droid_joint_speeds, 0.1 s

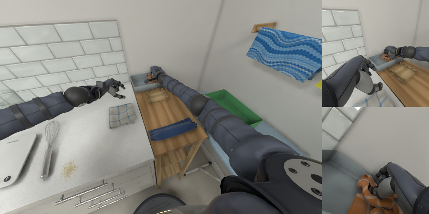R joints 68 15 -60 29 -4 -13 65, 884 -235 951, 65 0 -76, 76 -1 65, 11, tips 15 28 124, 15 65 125, 6 44 74, -10 40 66, -22 39 60. L joints 88 37 -96 96 46 -24 83, 638 -3 1033, 15 -62 -77, -92 20 -34, 25, tips 15 -19 124, 15 -75 125, 6 -43 74, -10 -40 66, -21 -39 60. Torso joints 691. Base. Head -20 46. Camera 126 -28 1404, 66 -24 -72, -34 -94 0

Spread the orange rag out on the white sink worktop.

[0.06, -0.10, 0.01, -0.23, -0.02, 0.12, 0.00, 0.88, 0.000, 0.000, 0.000, 0.000, 0.000, 0.000, 0.000, 0.000, 0.000, 0.000, 0.000, 0.000, 0.000, 0.000, 0.000, 0.00, 0.00, 0.00, 0.00, 0.00, 0.00, 0.00, 0.73, 0.000, 0.000, 0.000, 0.000, 0.000, 0.000, 0.000, 0.000, 0.000, 0.000, 0.000, 0.000, 0.000, 0.000, 0.000, 0.000, 0.000, 0.000, 0.00, 0.00, 0.00]
